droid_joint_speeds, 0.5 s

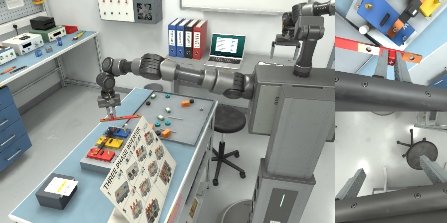R joints 154 -7 -134 95 -28 59 -160, 456 -3 348, 0 0 -100, 0 100 0, 110. L joints 35 112 -79 49 -69 40 58, 35 872 134, 0 -1 -100, -37 93 -1, 14. Torso joints 716. Base. Camera -1039 315 928, 81 19 -55, 21 -98 -3

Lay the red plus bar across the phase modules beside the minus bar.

[0.00, 0.00, 0.00, 0.00, 0.00, 0.00, 0.00, 0.00, 0.18, -0.14, -1.00, -0.69, 0.24, 0.80, 1.06, 1.00, -0.001, 0.000, 0.000, 0.000]
